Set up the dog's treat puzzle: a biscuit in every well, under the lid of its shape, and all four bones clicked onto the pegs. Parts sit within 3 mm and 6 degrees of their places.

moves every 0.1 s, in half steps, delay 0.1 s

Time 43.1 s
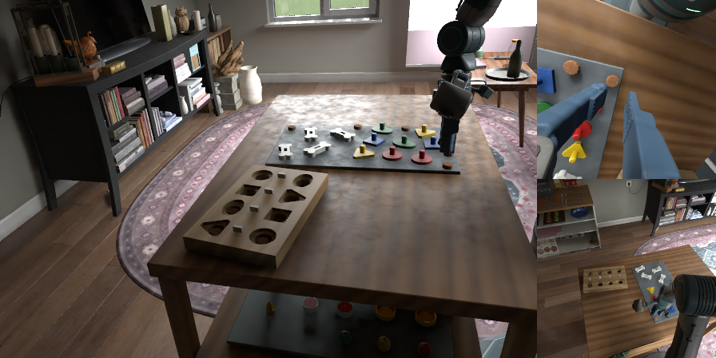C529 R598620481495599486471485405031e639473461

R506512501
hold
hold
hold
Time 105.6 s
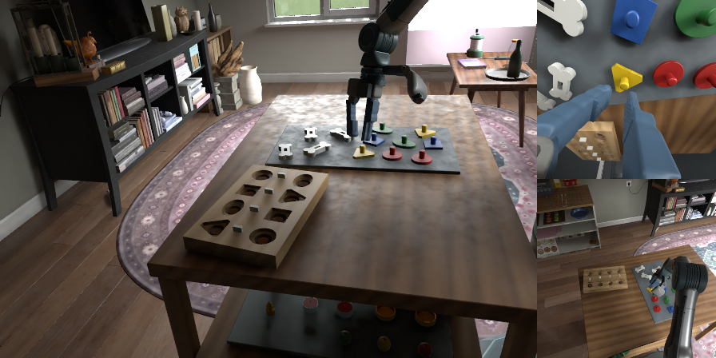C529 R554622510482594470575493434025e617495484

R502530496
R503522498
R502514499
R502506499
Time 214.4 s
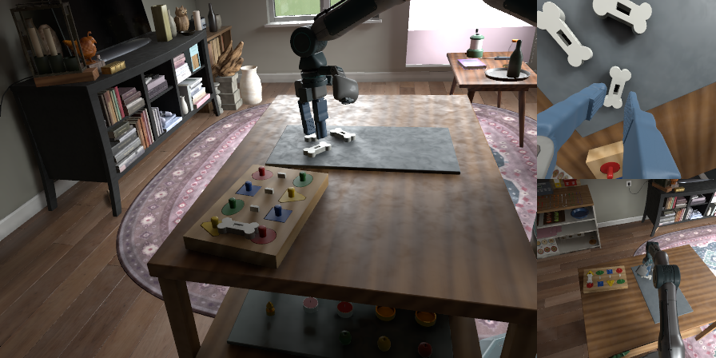C529 R526622521508599489558486420032e596519483

hold
hold
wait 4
R500498496
R499498494
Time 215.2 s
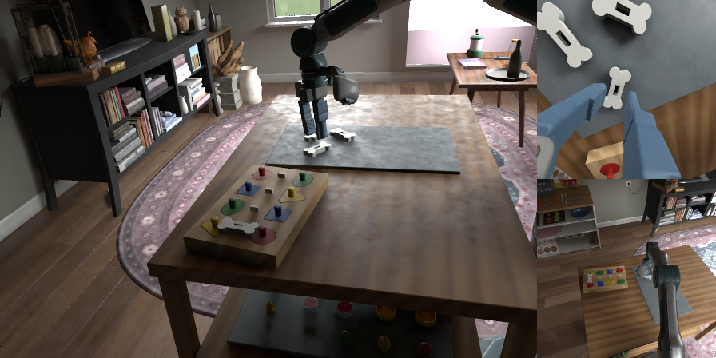C529 R526622521508599489558486420032e596519483

hold
R502496496
hold
hold
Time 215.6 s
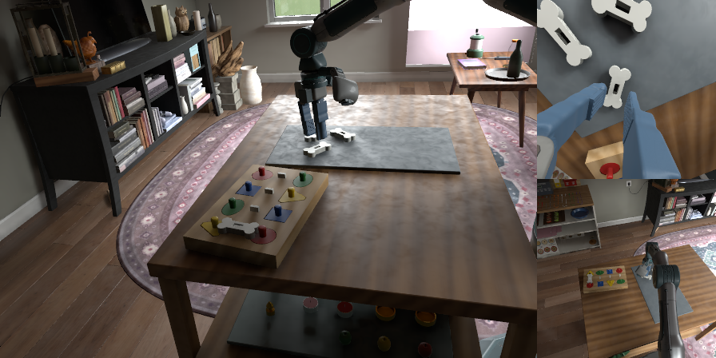C529 R526622520508599489558486420032e596519482

R502510499
R502528499
R502540499
R502538499
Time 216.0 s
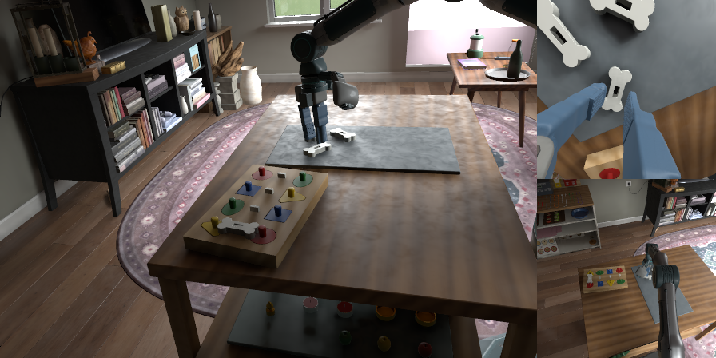C529 R526626521508599489558486420032e595520483

R503530498
R501520497
R501510497
hold
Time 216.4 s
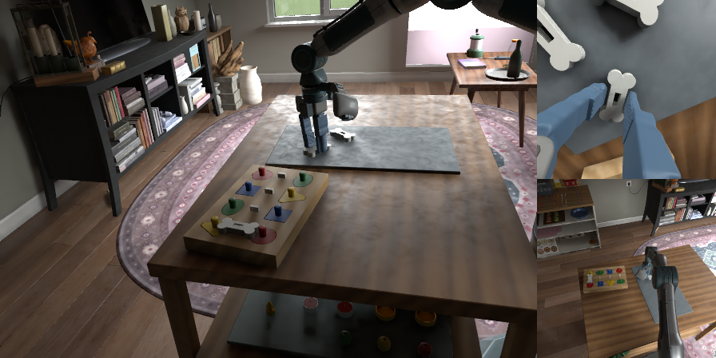C529 R526633521508599489558486420032e594524484

hold
R503496498498500501468
hold
R501496497500500500500
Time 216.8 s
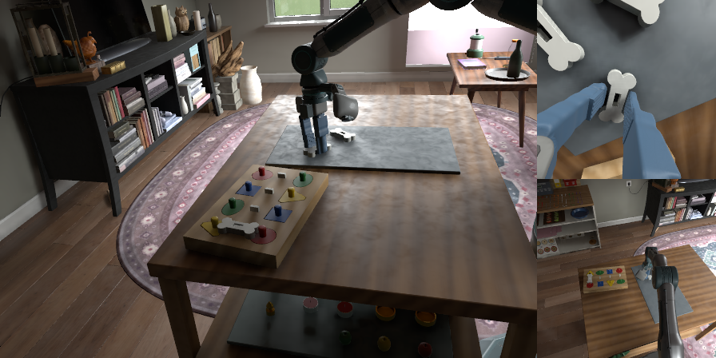C529 R526633521508599488558486420032e594524484

R501498497
hold
hold
R503474498
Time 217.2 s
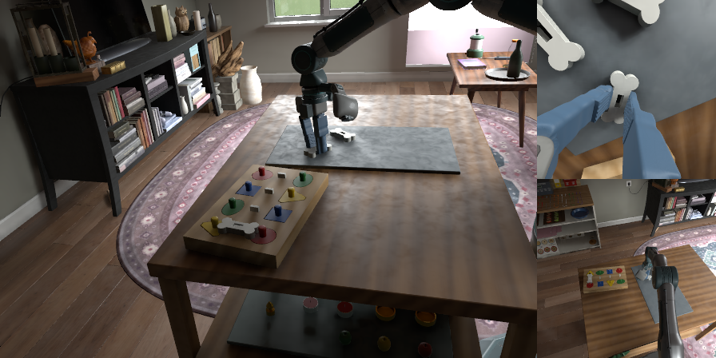C529 R526633521508599488558486420022e593524484

R501450494
R492428479500508500500
R481426458500516500500
R465450432500524500500
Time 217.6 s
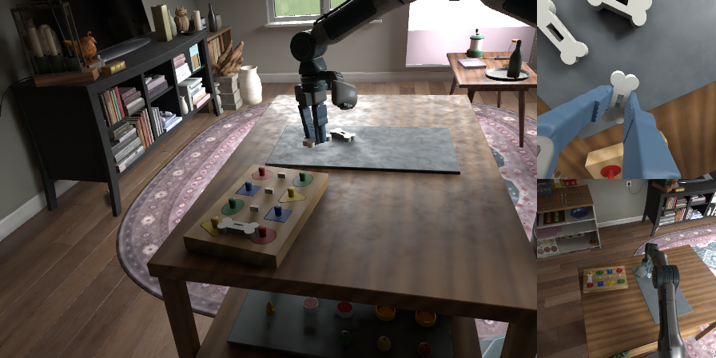C529 R525623518507599488555486418022e595520482

R456478417500532500500
R452496407499536498500
R452496407498538501500
R452496407498536501500
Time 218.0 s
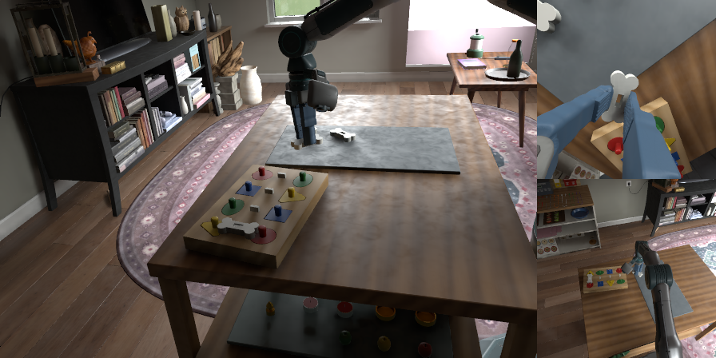C529 R515618501506599487534486407022e592516474

R453496409499536503500
R453498409498536501500
R453496409498538501500
R451496410500536500500
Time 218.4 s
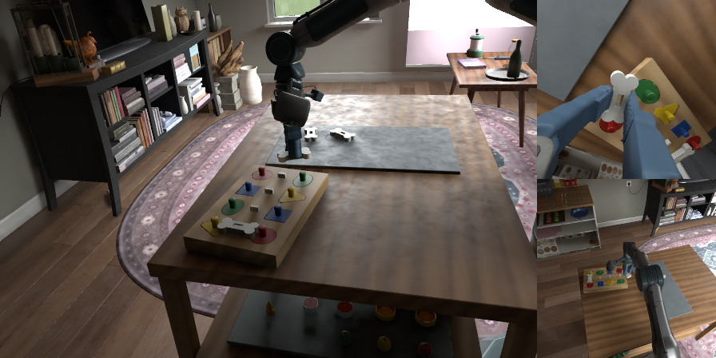C529 R505618482502599486508486401022e589517465

R451498410501536502500
R453498409499536503500
R453496409499536503500
R453494409498536501500
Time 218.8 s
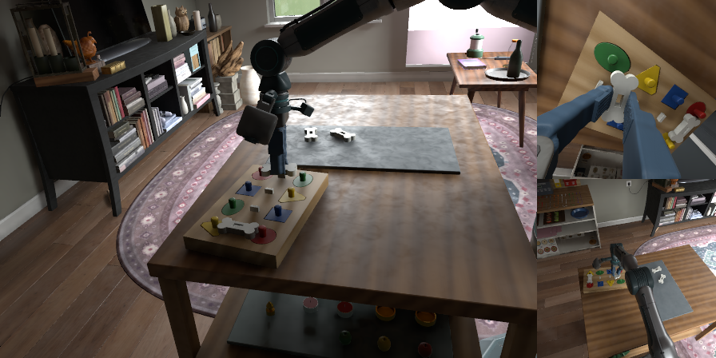C529 R495618464498599486482486403022e584520455

R453498409498534501500
R456500417498526501500
R462502427499516503500
R475510448
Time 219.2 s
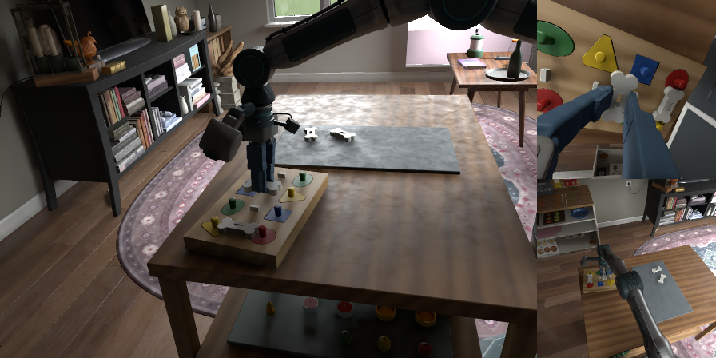C529 R484618446495599487461486409022e580526446

R484518467
R493516485
R500510496
hold
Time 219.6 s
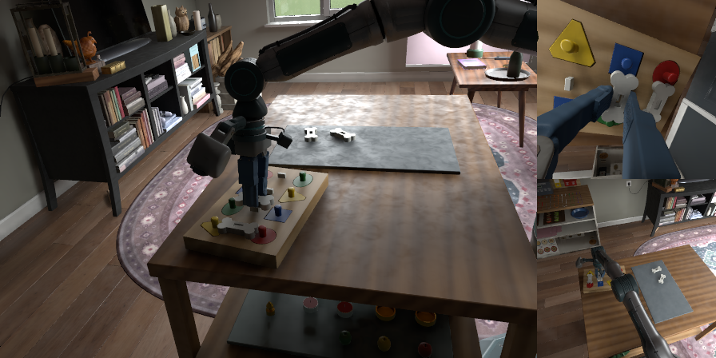C529 R481622439494599487460486410022e577532442

R504498502500502500500
hold
R504498502500500500500
hold
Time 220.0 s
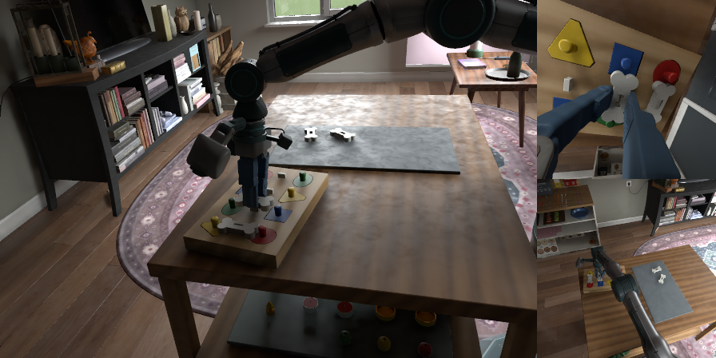C529 R481622439494599487459486410022e577533441

hold
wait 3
R505496504
hold
hold
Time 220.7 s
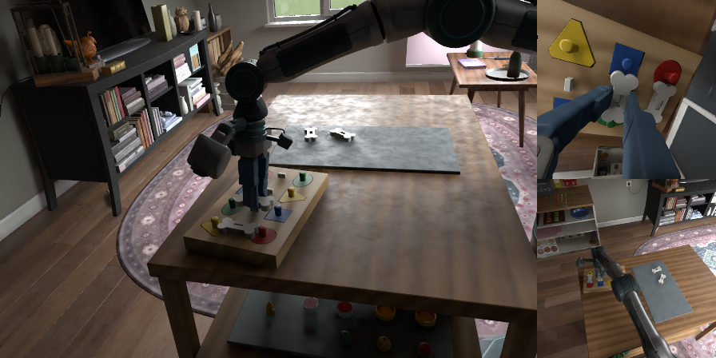C529 R481622440494599487459486410022e577532442

hold
R503500501
R503502501
R503504501
R504504502
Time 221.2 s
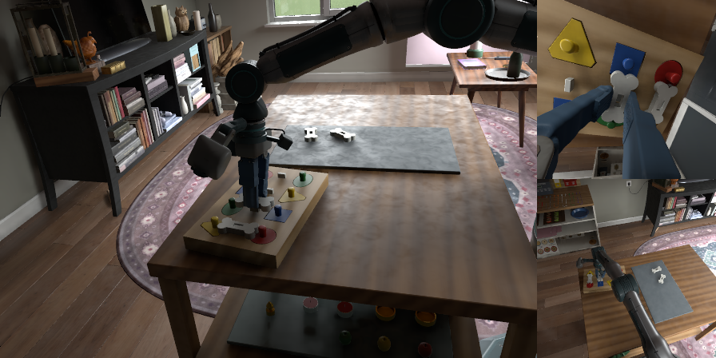C529 R481623440494599487459486410022e577533442

R504506502
R504506502
R504506502
hold
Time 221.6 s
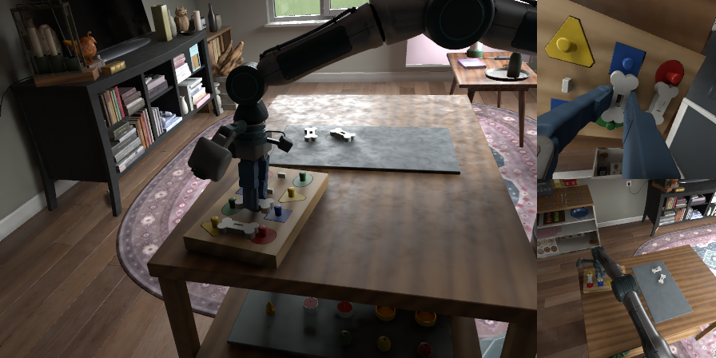C529 R481624439494599487460485410022e577533442

hold
hold
R505500504
R505506504
R505512504
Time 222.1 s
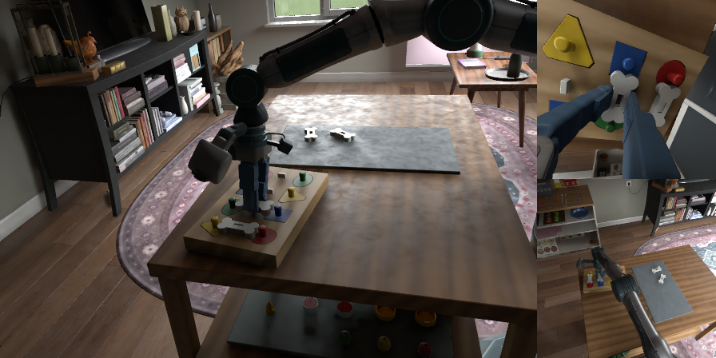C529 R481625439494599487460485410022e576534442

R505514504
R505516504
R505520504
R505522504
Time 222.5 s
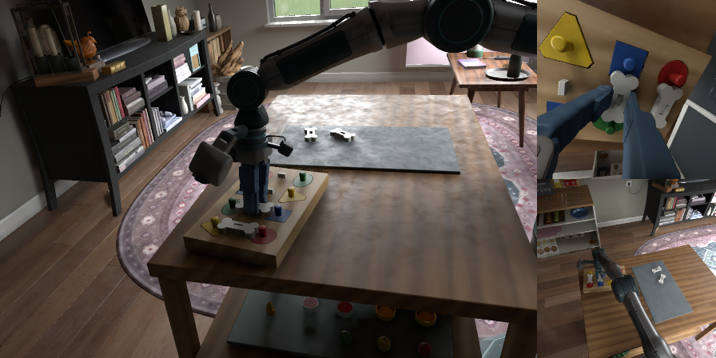C529 R481627439493599487460485410022e576535442

hold
hold
R505508504
R505498504
R505494504
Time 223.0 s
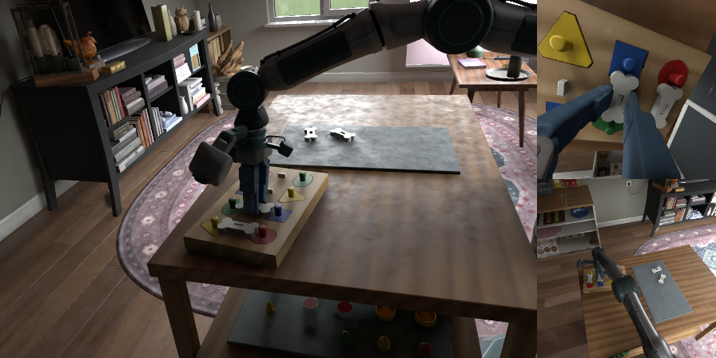C529 R481627439493599487459485410022e576535442

R505492504
hold
hold
hold
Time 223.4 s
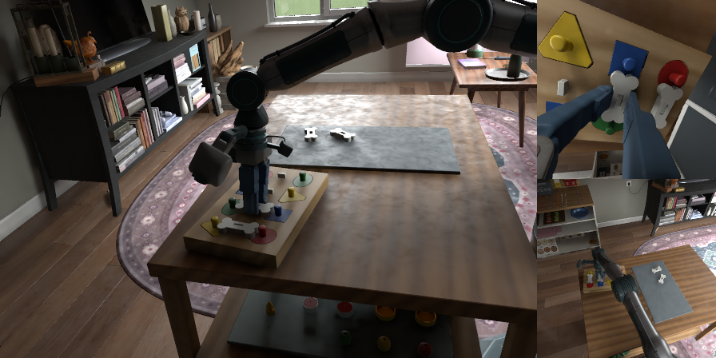C529 R481627439494599487459485410022e576534442

R506496501500500500500
hold
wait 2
R504496502500500500510
hold
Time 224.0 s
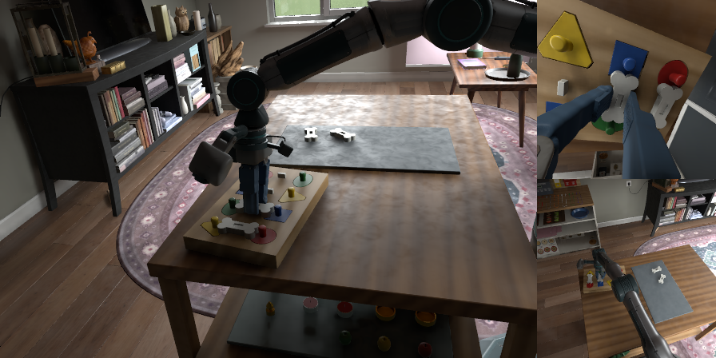C529 R481627439493599486460485410022e576534442

hold
hold
R505486504502500499500
R508464509
